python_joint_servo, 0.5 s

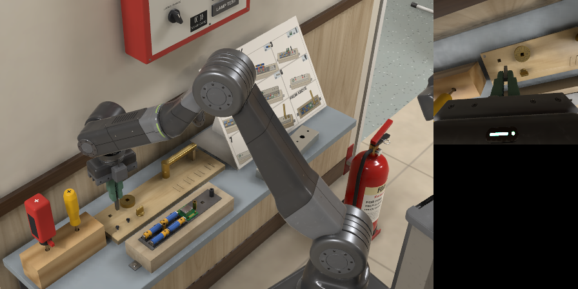R joints -35 44 73 0 62 35, 559 268 90, 0 0 -100, 0 -100 0, 7. Torso joints 381. Base. Camera -528 785 1204, 62 -47 -63, -60 -80 1
arm.servo_j([-0.607, 0.770, 1.279, 0.001, 1.087, 0.603])
arm.gripper.move(0.007)
torso.move(0.381)
base.move(0.000, 0.000, 0.000)

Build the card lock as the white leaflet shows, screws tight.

arm.servo_j([-0.496, 0.523, 1.608, -0.002, 1.008, 1.278])
arm.gripper.move(0.000)
